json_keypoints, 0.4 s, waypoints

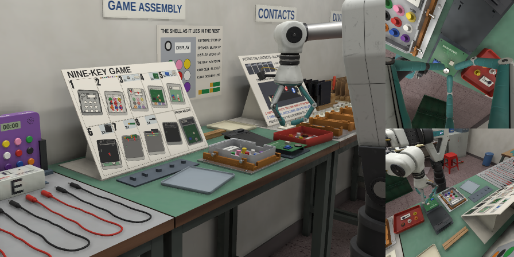R 412 -291 844, 0 0 -100, 1 -100 0, 26, tips 0 -19 168, 17 10 167, -17 10 168. Camera -253 887 1151, 65 -73 -22, -75 -67 1
{"arm": {"points": [412.8, -291.1, 964.2, 412.1, -268.2, 844.2, 412.7, -314.1, 844.2], "thumb": [0.0, -19.4, 167.7], "index": [16.7, 9.5, 167.1], "middle": [-16.7, 9.6, 167.5]}}

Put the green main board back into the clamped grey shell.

{"arm": {"points": [407.7, -302.5, 939.0, 407.0, -279.7, 819.0, 407.6, -325.4, 819.0], "thumb": [0.0, -18.9, 167.4], "index": [17.0, 9.6, 167.2], "middle": [-17.1, 9.7, 167.0]}}
